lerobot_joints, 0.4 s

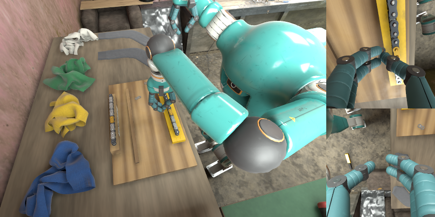R joints 154 94 -65 130 141 -110 91, 289 -232 229, 0 0 -100, 99 -17 0, 18, tips 0 -18 145, 12 17 146, -12 17 147. L joints 136 43 -77 98 -73 92 -116, 460 -17 75, -2 1 -100, -93 37 2, 0, tips 0 7 146, 12 -6 147, -12 -6 147. Torso joints 293. Base. Camera 601 334 550, -23 -57 -79, -93 38 1
{"right_j1.pos": 154.0, "right_j2.pos": 94.0, "right_j3.pos": -64.6, "right_j4.pos": 129.5, "right_j5.pos": 141.5, "right_j6.pos": -109.9, "right_j7.pos": 90.7, "right_grip.pos": 14, "right_thumb_x.pos": 0.0, "right_thumb_y.pos": -17.9, "right_thumb_z.pos": 145.1, "right_index_x.pos": 11.5, "right_index_y.pos": 16.8, "right_index_z.pos": 146.5, "right_middle_x.pos": -11.5, "right_middle_y.pos": 17.1, "right_middle_z.pos": 146.6, "left_j1.pos": 135.6, "left_j2.pos": 42.9, "left_j3.pos": -77.3, "left_j4.pos": 97.9, "left_j5.pos": -72.5, "left_j6.pos": 92.2, "left_j7.pos": -116.5, "left_grip.pos": 0, "left_thumb_x.pos": 0.0, "left_thumb_y.pos": 7.4, "left_thumb_z.pos": 145.9, "left_index_x.pos": 11.5, "left_index_y.pos": -6.2, "left_index_z.pos": 146.7, "left_middle_x.pos": -11.5, "left_middle_y.pos": -6.1, "left_middle_z.pos": 146.7, "t1.pos": 292.5, "forward.pos": 0.0, "left.pos": 0.0, "turn_left.pos": 0.0}

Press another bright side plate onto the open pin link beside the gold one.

{"right_j1.pos": 153.9, "right_j2.pos": 94.0, "right_j3.pos": -64.7, "right_j4.pos": 129.6, "right_j5.pos": 141.4, "right_j6.pos": -109.8, "right_j7.pos": 90.6, "right_grip.pos": 14, "right_thumb_x.pos": 0.0, "right_thumb_y.pos": -18.4, "right_thumb_z.pos": 145.1, "right_index_x.pos": 11.5, "right_index_y.pos": 16.9, "right_index_z.pos": 146.4, "right_middle_x.pos": -11.5, "right_middle_y.pos": 17.2, "right_middle_z.pos": 146.6, "left_j1.pos": 137.9, "left_j2.pos": 41.5, "left_j3.pos": -79.5, "left_j4.pos": 103.3, "left_j5.pos": -71.6, "left_j6.pos": 88.3, "left_j7.pos": -97.1, "left_grip.pos": 0, "left_thumb_x.pos": 0.0, "left_thumb_y.pos": 1.6, "left_thumb_z.pos": 143.5, "left_index_x.pos": 11.5, "left_index_y.pos": -2.1, "left_index_z.pos": 145.1, "left_middle_x.pos": -11.5, "left_middle_y.pos": -1.3, "left_middle_z.pos": 144.8, "t1.pos": 293.0, "forward.pos": 0.0, "left.pos": 0.0, "turn_left.pos": 0.0}
